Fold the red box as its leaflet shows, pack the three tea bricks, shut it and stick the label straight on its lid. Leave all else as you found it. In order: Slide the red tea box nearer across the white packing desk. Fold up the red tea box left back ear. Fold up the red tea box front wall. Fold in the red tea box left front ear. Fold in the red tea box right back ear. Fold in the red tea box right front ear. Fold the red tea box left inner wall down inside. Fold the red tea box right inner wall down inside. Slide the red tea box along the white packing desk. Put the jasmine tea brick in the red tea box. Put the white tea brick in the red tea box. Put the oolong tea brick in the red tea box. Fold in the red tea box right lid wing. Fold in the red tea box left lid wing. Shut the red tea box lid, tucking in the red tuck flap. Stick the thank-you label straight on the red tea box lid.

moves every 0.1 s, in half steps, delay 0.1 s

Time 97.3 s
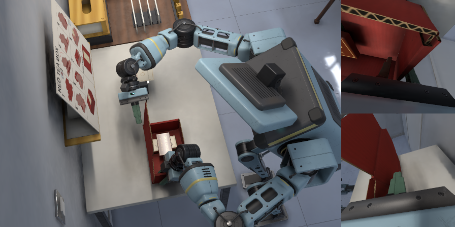C559 R450874466518553417402506483000e496858564 L470907424450586493515501401033e529857356

L514420502504526494500
L515416499507538492500
L512408492509544491500
Re500502500 L506404475512552492500e548472457
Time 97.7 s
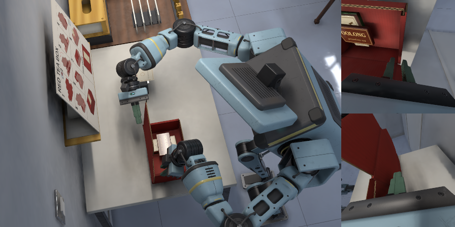C559 R450874466518553417402506483000e496858564 L473889424454588506493504400020e533848352

L496408455515560495500e553484453
R497504499 L484430434518562500500
L473462424518560505500
L462488421518558509500e521554479
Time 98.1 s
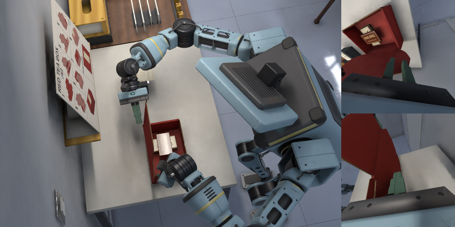C559 R450874466518553417402506483000e496857563 L471871412465587535452515414020e543845342

L453506421520558515500e498568496
L450522433524558517500e484568512
L448528452525556524500e471546523
L455528495526550525500e463540533
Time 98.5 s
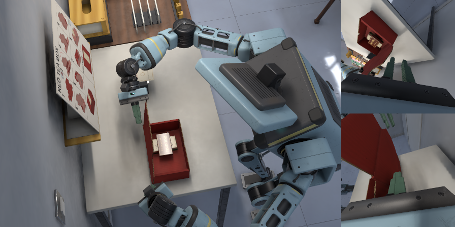C559 R450874466517553417402506483000e496858563 L462871398475577559422521441020e544858341

L464520540524544526500e457534540
L474512570522538527500
L481508580521532525500
L489504556515520517500
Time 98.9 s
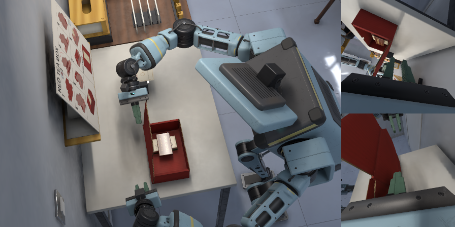C559 R450874466518553417402506483000e496858563 L454876406487557581403510478020e536866349

L495502522
hold
hold
L512486474494504510500
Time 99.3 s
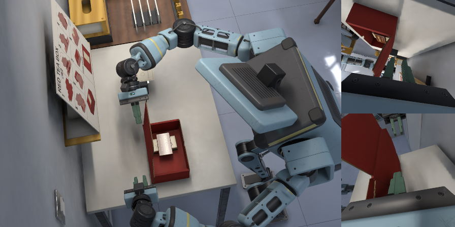C559 R450874466518553417402506483000e496858563 L453876411489553584402506484020e533869353

L526472452488506517532
L541466460487504511500
L549470486487502502500
L542476513487500500500e522478476
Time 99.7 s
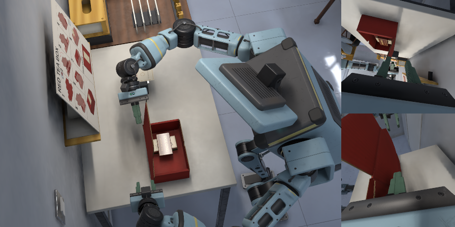C559 R450874466518553417402506483000e496858563 L460870404487558580401497486047e537866348

L527482538486500498500
L508492563488500497500
L491502582492500497500
L482514588
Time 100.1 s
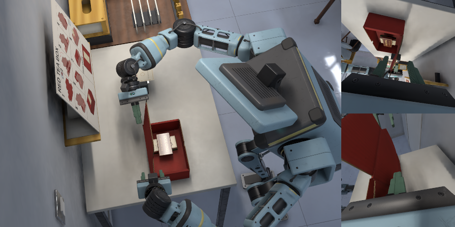C559 R450874466518553417402506483000e496858563 L464867414488566574401496487052e538862346

L478520584498500501500
L480520561
R496502502499502503500 L482514533500500500460e484498519
R487496511496504511500 L490508511502500499460
